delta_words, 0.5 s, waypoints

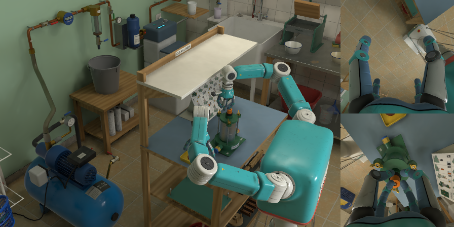R 307 1215 1923, -2 100 1, 30 0 95, 22, tips 0 -17 123, 18 0 123, 0 18 123, -18 0 123. L 134 1174 1463, 0 100 0, 47 0 88, 126, tips 0 73 123, 73 0 123, 0 -73 123, -73 0 123. Base. Camera 1486, 0 55 84, 100 0 0

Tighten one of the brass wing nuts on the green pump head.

R right 18 down 3 near 43 ccw 65 tipright 1 close 1t500500499i501500500m500500500r499500501 L right 0 tipaway 0 B500500500
